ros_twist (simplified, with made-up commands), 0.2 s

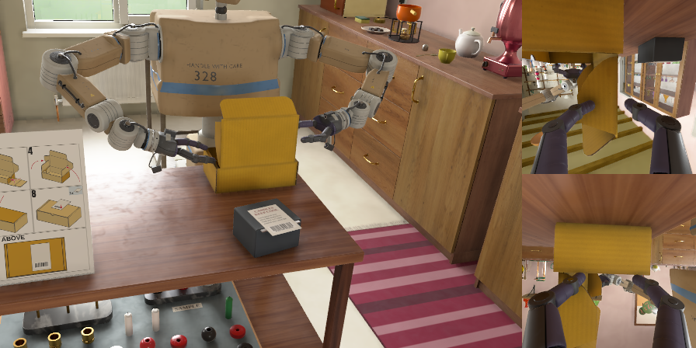R 416 -127 885, -2 95 -31, -100 -2 0, 70, tips 0 -43 146, 0 43 146. L 476 116 949, 33 -94 -10, 94 34 -2, 44, tips 0 31 146, 0 -29 146. Base. Camera 1732 -436 1497, -84 30 -44, 31 95 6

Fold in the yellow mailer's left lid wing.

right_twist: {linear: {x: 0.000, y: 0.000, z: 0.000}, angular: {x: 0.00, y: 0.00, z: 0.00}}
right_gripper: {position: 0.071}
right_thumb: {thumb_x: 0.000, thumb_y: 0.000, thumb_z: 0.000}
right_index: {index_x: 0.000, index_y: 0.000, index_z: 0.000}
left_twist: {linear: {x: 0.002, y: -0.008, z: 0.007}, angular: {x: 0.00, y: 0.00, z: 0.00}}
left_gripper: {position: 0.047}
left_thumb: {thumb_x: 0.000, thumb_y: 0.000, thumb_z: 0.000}
left_index: {index_x: 0.000, index_y: -0.005, index_z: 0.003}
cmd_vel: {linear: {x: 0.000, y: 0.000}, angular: {z: 0.00}}
